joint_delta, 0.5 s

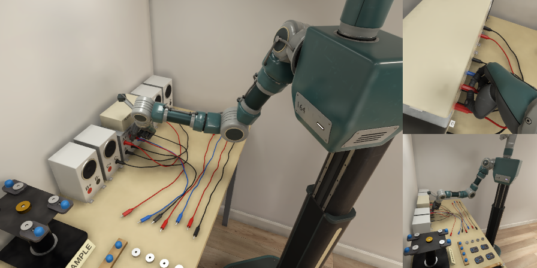R joints 13 17 17 81 -14 -87 117, 497 -466 76, 48 -1 -88, -57 -76 -31, 0, tips 16 37 105, 18 58 108, 7 45 63, -10 43 56, -22 42 51. Torso joints 875. Base. Camera 476 440 776, -22 -77 -60, -97 25 4

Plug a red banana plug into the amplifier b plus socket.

R480496506544500480493505t500495501i500503500m500500500r500500500l500500500 B501500500
